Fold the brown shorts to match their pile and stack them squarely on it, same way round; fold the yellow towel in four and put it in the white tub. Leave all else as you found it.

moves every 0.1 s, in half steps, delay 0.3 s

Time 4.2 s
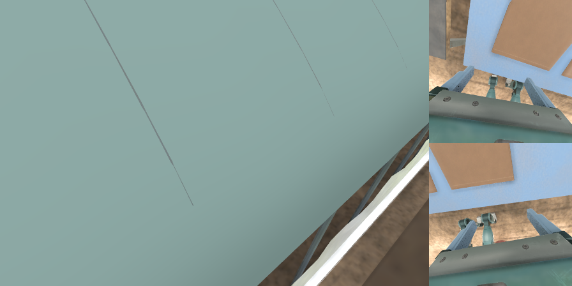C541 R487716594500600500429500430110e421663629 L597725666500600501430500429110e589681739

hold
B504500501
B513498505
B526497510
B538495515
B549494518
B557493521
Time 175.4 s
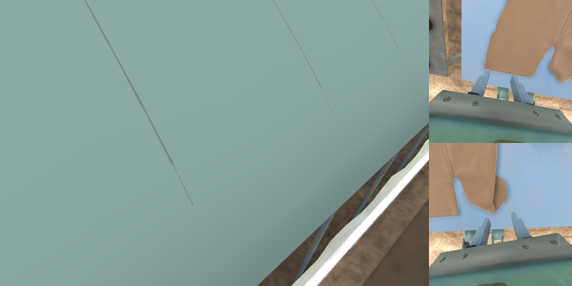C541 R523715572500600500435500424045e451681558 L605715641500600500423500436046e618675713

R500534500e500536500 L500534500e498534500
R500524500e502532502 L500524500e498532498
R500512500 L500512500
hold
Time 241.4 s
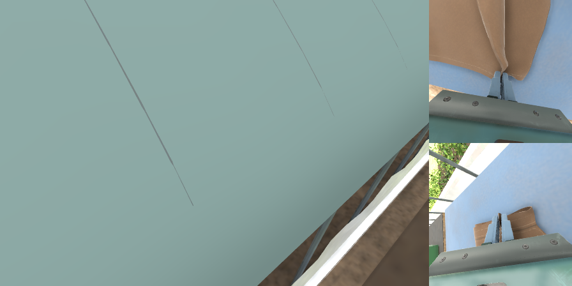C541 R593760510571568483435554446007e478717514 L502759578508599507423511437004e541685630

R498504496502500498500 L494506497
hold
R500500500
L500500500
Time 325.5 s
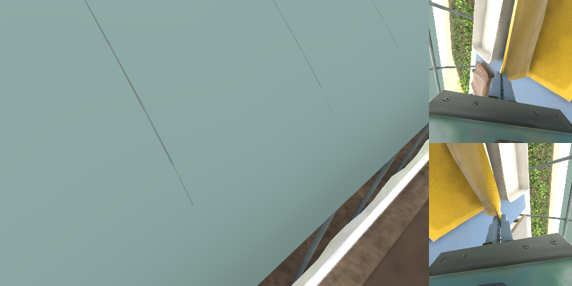C541 R365734439553559439539419456004e269684442 L413734485554559440461581544003e419702584

R484530514502498500500 L484530518
R486530514 L486530516502498500500
R486530514 L486530516
R486530514500500502500e498510498 L486532516
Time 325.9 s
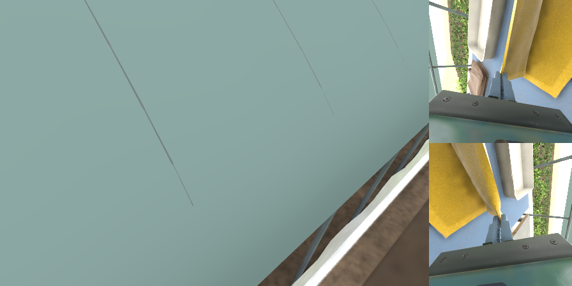C541 R362740442554559440539419456004e268688441 L410740489554559439461581544003e418705586

R486532514e502508500 L486532516
R486532514500498502500 L486532516500498502500
R488532514 L486532516
R488534514 L486532516
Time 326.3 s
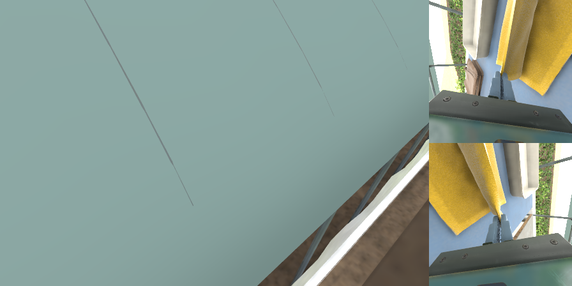C541 R359747445554560440540420456004e268691441 L406747492554559440460581544003e418708587

R488532514502500502500 L486532516502500500500
R485530512 L486532516
R485532512 L486532516502500502500e496512500
R487532512 L486532516e498508500
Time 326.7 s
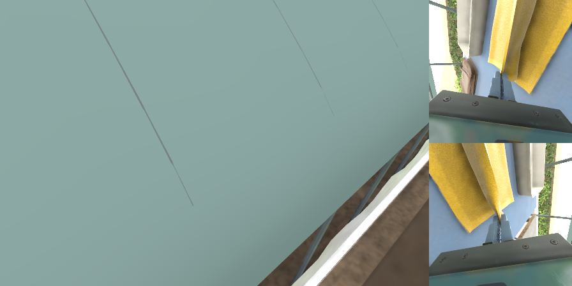C541 R356754448554560441541420456004e268695441 L403754496554560441459580544003e417712588

R489530511502500502500 L488530514
R491524509 L489526511
R493520507 L493520509502500502500
R495514505 L497514506
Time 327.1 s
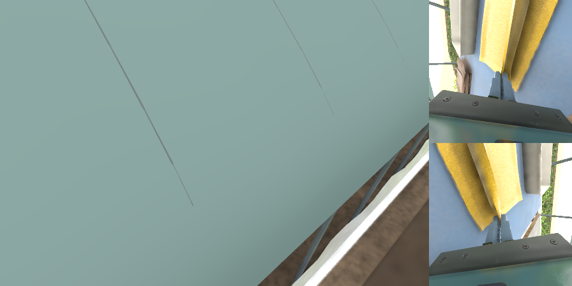C541 R353760450554561442541421455004e268699441 L400760499553561441459579545003e416714589

hold
L500502500
hold
hold
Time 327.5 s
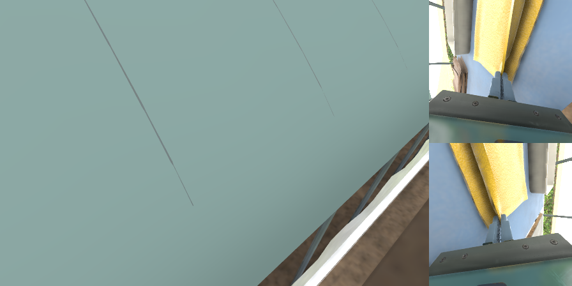C541 R352763452554561442542421455004e267701441 L399763500553562442458579545003e416715589

R497502504 L498502504
R491504511 L495504509500500498500
R488504514498500500500 L495504513
R489502511498500498500e500502500 L495504511498498498500
R493502507e502496500
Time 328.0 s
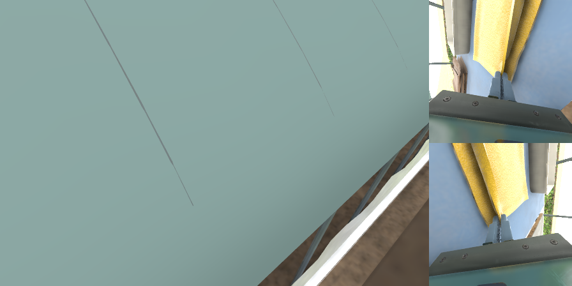C541 R351764453554561442542421455004e267702441 L398764501553561442459579545003e416716589

Re500498500 L500502504
hold
hold
R502498498500500500526 L502498500500500500519
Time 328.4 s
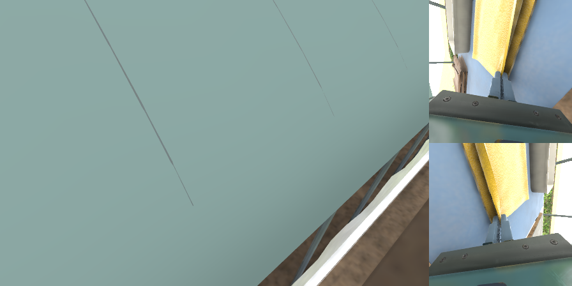C541 R350764455554560442541420456004e268702441 L398764502554560441459580544003e416717590

R503494496 L504496498
R503490496 L503492496
R503492496 L503492496
R503494496 L502494496
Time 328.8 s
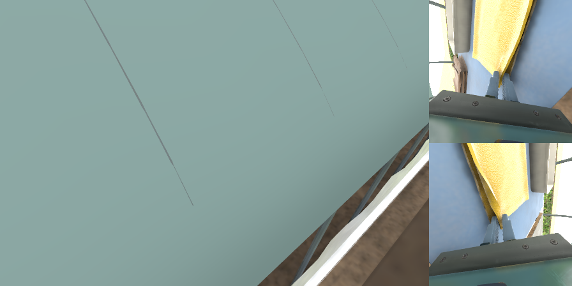C541 R350763454554560441541420456019e267702441 L398764502554560441459580544018e416716590

R503494496 L502496498
hold
hold
hold
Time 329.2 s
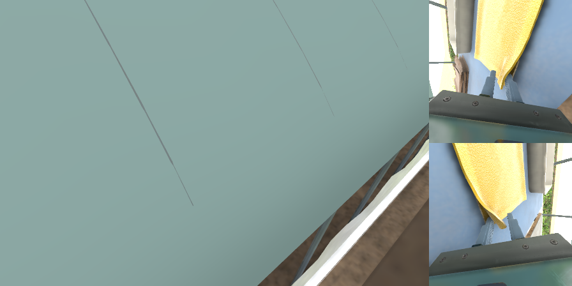C541 R351762453554560442541420456030e267701441 L398762501554560441459580544022e416716590

R497500506 L496500502
R490500515 L491500509
R483500524 L486500516
R477498527 L484498518
R477496525500500502500 L486498518502500502500
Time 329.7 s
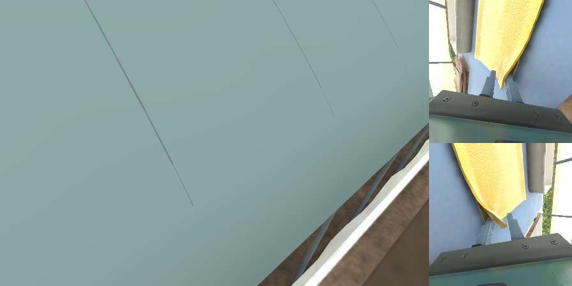C541 R350762455554560442541420456030e267701441 L398762502554560441459580544022e416716590

R482494520502498504500 L488494518504502503500
R489492511507496507500e494480497 L491490513509502505500
R497486504511494511500 L495484507511502509500
R498480502512492513500 L498478504511504511500
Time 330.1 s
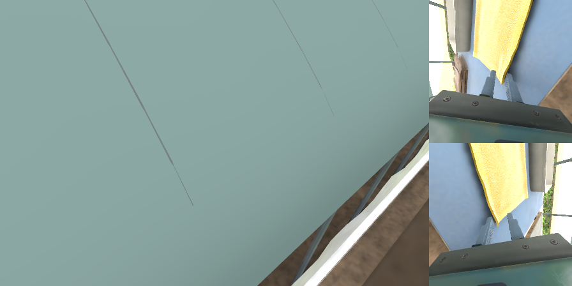C541 R346761460554561442542421455030e266702441 L395762506553562442458579546022e416716592

R498474504512492513500 L499472506512504513500
R496468502511492511500 L497468506512504513500
R496466500511492511500 L498464504513502510500
R496468500509494511500 L500466504511502509500
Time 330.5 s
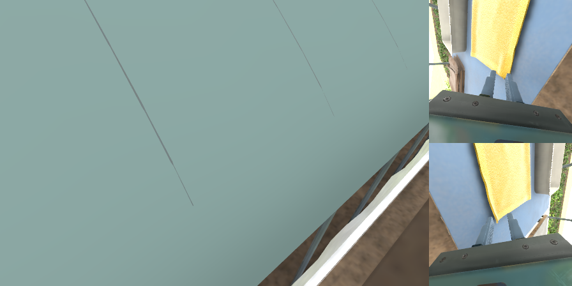C541 R345757461551570450551429452030e264695440 L394757508547570446454571553022e417711594

R498472498507496509500 L500470504509502507500
R498480500507496505500 L500478502505502505500
R498486500504496503500 L500486500504502503500
L500492500502500502500
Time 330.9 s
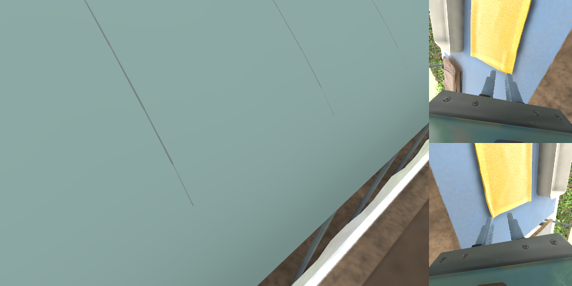C541 R344750461547577458558436450030e260688440 L394750509541577451450564559022e418706594

hold
R500500500
hold
R500500500500500500540 L500502502500500500540
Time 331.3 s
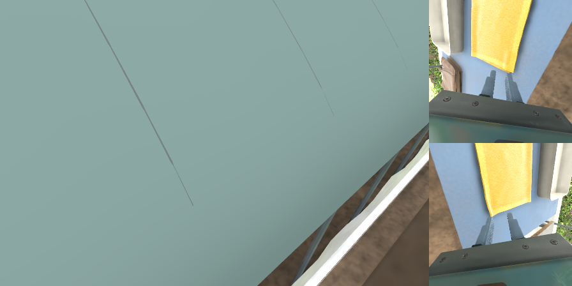C541 R344748461547579460560438449030e259687440 L394748509539579452450562561022e418705594

R504500498502496504500 L495500505502494504540e501494490
R507500493503488508500 L489500509503486508540
R513500490503480512500 L481498510505478509540
R515502490506476513500 L474498515508474513500
R517502490506474515500e504480503 L470500516508472515500
R517500490506474515500 L467500514508470515500
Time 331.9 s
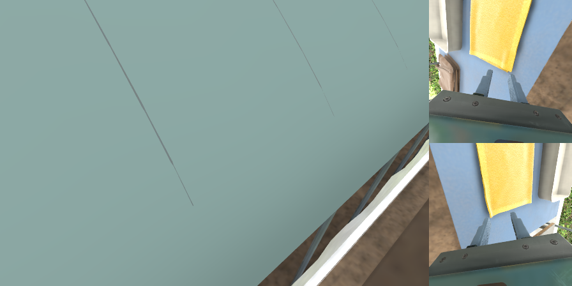C541 R345748460546581464566442452052e258685440 L392748510540581457443559558044e418704590

R517500494506474513500 L467500512508470515500
R515500494506474513500 L467500510508470515500e495502454
R516502496506472515500 L465502508508470515500e495494454
R516502498506472515500 L465500508508470515500e495484456
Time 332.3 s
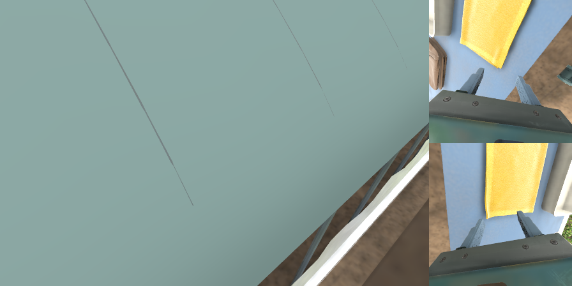C541 R349748458542587476580452464070e259682440 L386748513539587470427549547070e418706581

R514502498506472515500 L463500506508470515500e497478460
R512500499506474515500 L462502504508470515500e495474460
R510502501506474515500 L462502503506470515500e494478464
R510502503506472515500 L462500503506470515500e492478467
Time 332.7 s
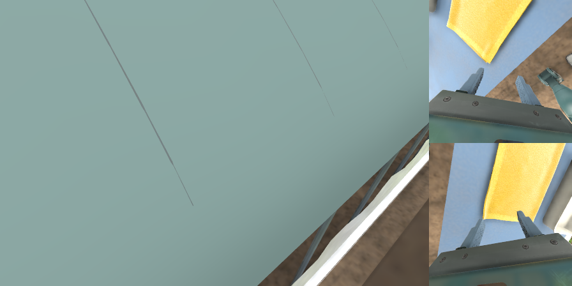C541 R352749457536593488590462479070e263681441 L379748515534593484413538531070e417703571

R511502505504472516500 L464500500504470516500e493478473
R511502505502472514500 L461502497502470514500e495476474
R511502507499472510500 L461502495497468510500e493474473
R511502509497470510500 L459502493495468509500e490478471
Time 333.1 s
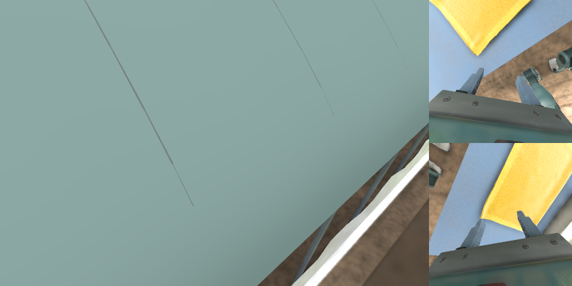C541 R354749457526597499596474497070e269681442 L371748516526596495404527512070e415698564

R513502510497470510500 L457504491495468511500e489492471
R516504512499470510500 L456504487495468511500e489504471
R518502512499470510500 L456504483495468511500e486508469
R520504514497470508500 L454506483493468509500
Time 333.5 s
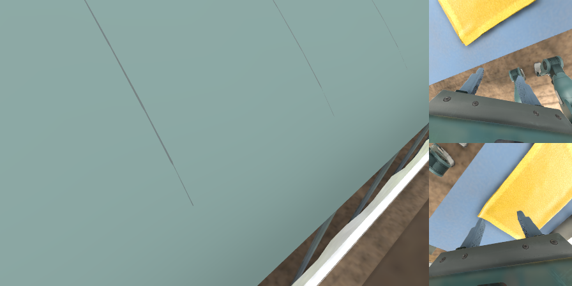C541 R357749459517598503597483518070e276682443 L362748515519598499403519488070e413694557

R520506518497472510500 L451506482493468509500
R520504518499472510500 L449506480495468509500
R522504519499470510500 L449508478495468511500
R522504519499470508500 L451506476495468511500
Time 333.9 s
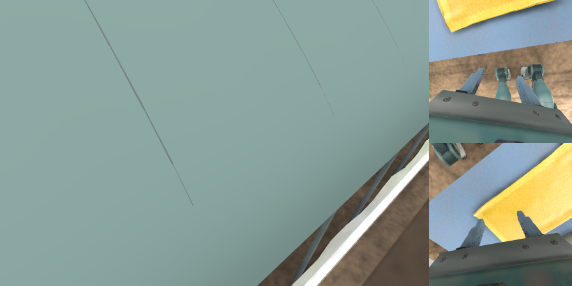C541 R360750462509599505591490539070e284683446 L353750512513599499407512465070e409696550

R520504520497474508500 L455506477495470509500
R516504516497478508500 L461506478495474507500
R512504513499484506500 L470504483497480506500
R509504509500488504500 L480502488497488504500
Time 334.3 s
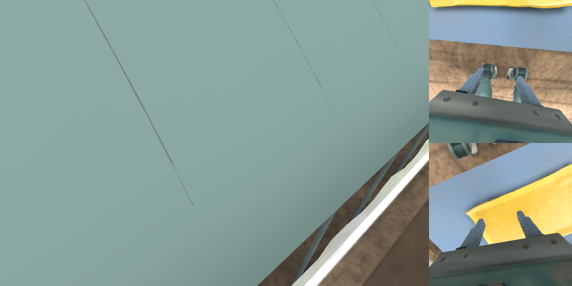C541 R365751466501600505581496558070e293684451 L342751507507600498418504443070e404700542

R505502505 L489502495498494502500
hold
hold
L500500500
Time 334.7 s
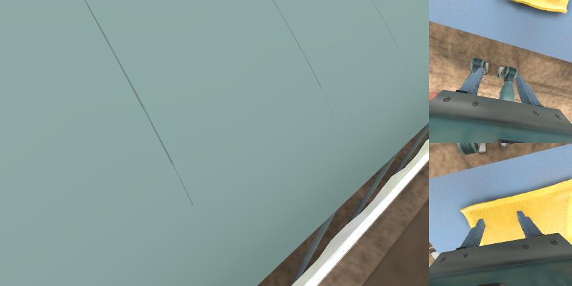C541 R368752469496600504574500567070e297685453 L336752503504600496426500433070e401701539

B501500500
B507503500
B520507500
B534512500
B546516500
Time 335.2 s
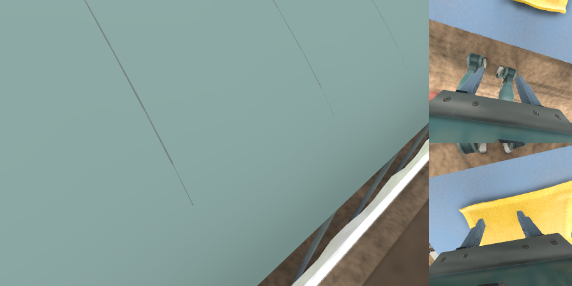C541 R368752469496600504574500567070e297685453 L336752503503600496426500433070e402701539

B553519499
R502500500 B556520499
B553519499
B547517500
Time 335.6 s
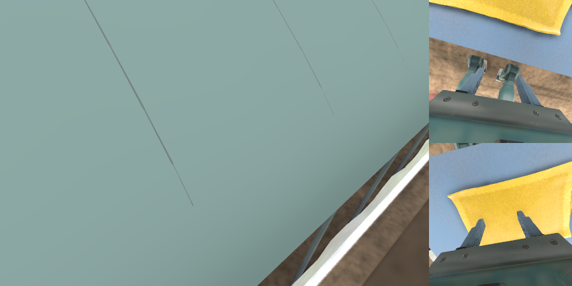C541 R382752460496600504574500567070e313685443 L350752495504600496426500433070e418701528

B537513500
B524508500
B509503500
hold
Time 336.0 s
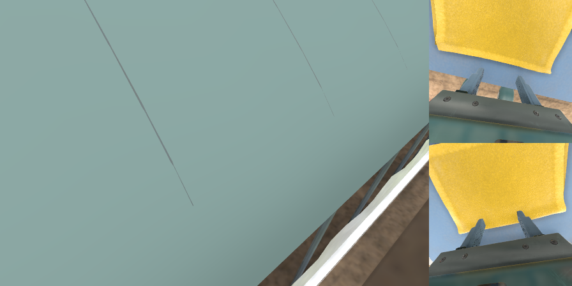C541 R402752448496600504574500567070e332685431 L370752482503600496426500433070e437701517

hold
hold
hold
hold
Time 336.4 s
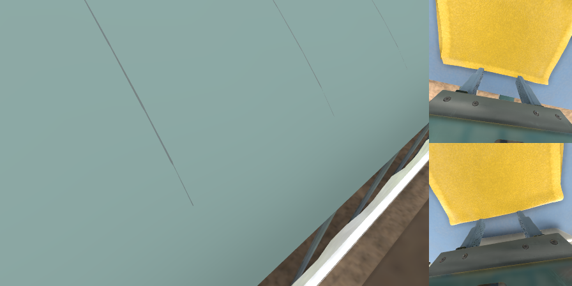C541 R405752446496600504574500567070e334685430 L374752480503600496426500433070e438701516

hold
R500506500 L500506500
R500514500 L502516500
R500524500 L502524500
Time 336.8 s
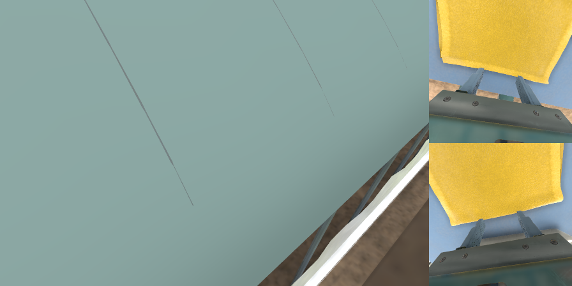C541 R405752446496600504574500567070e334685430 L374752480503600496426500433070e438701516

R500530502 L504530500
R500534502498500498500 L504532500
R502532502 L504532500502500502500
R502532502 L504532500
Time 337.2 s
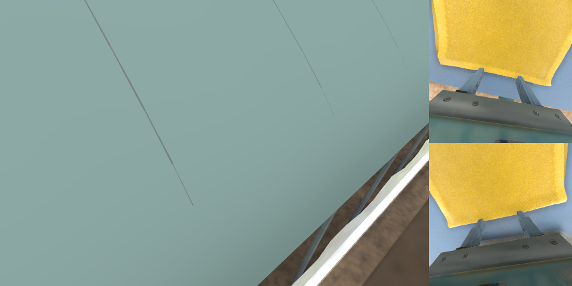C541 R405756446496600504574500567070e334688430 L374756480503600496426500433070e439704516

R502532500 L504532500500502500500
R500530500 L502530500
R500524500500502498500 L502526500
R500518500 L502520500
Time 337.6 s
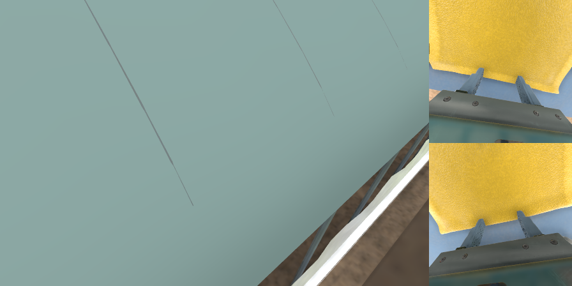C541 R405763446497600503574500567070e335692430 L375763480503600497426500433070e439708518

R498514500 L500514500
hold
hold
hold
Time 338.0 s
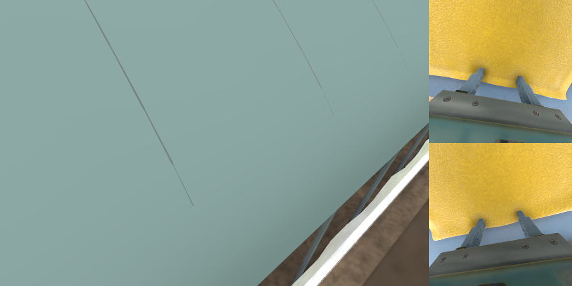C541 R405767446498600503575500566070e335694430 L375767480503600497425500434070e439710518

R500506500500500502497 L502506500502500502497
hold
R498506500500500500497 L500506500500500500497
hold
R498506500500500500497 L500506500500500500497
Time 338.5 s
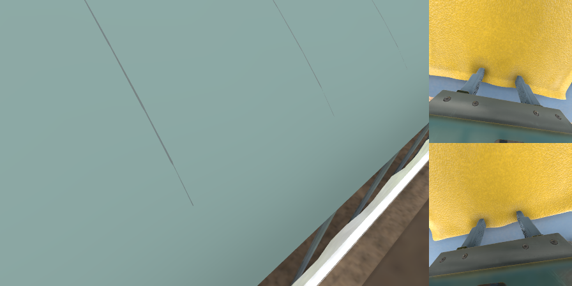C541 R406767446498600502575500566068e335694431 L375767480502600498425500434068e439710518

hold
R500506500500500502497 L500506502500500500497
hold
R498506500502500500497 L500506502502500500497
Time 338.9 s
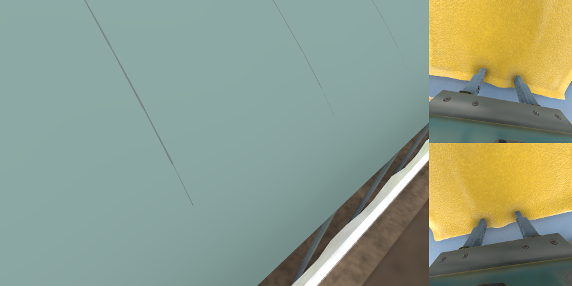C541 R405767446498600502575500566063e335694430 L375767480502600497425500433063e439710518

Re500494498
R498506498500500500497 L500506500500500500497
hold
R500506500500498502497 L502506500500500500497
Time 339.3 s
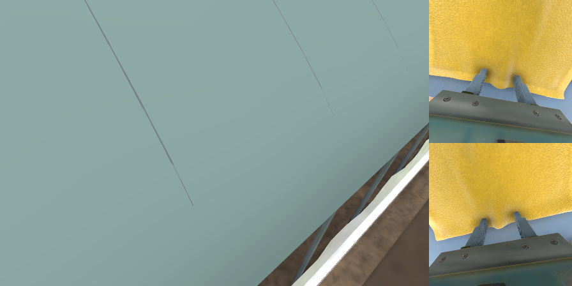C541 R405767446498600503575499566057e335693430 L375767480503600497425500433058e439710518

hold
R500506500500500500497 L500506500502500500497
hold
R498506500502500500497 L500506500500500500497
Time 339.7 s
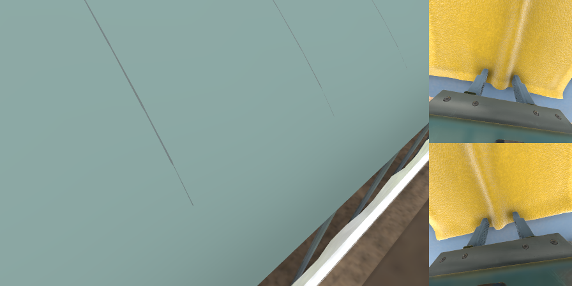C541 R405767446498600502574500567052e335692431 L375767480503600497425500434053e439710518

hold
R498506500500500502497 L502506502500500500497
hold
R500506500500500502497 L500506500502500500497
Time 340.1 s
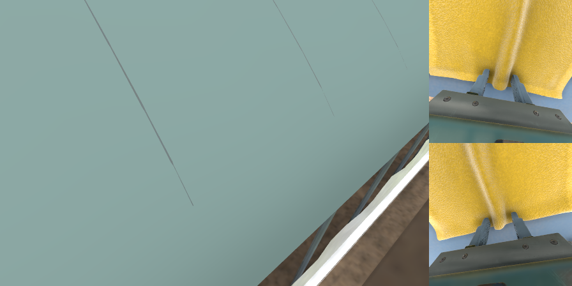C541 R405767446498600503575499567047e335692431 L375767480503600497425500433048e439710518

hold
R500506498500500500497 L500506500500500500497
hold
R498506498500500500497 L500506500500500502497
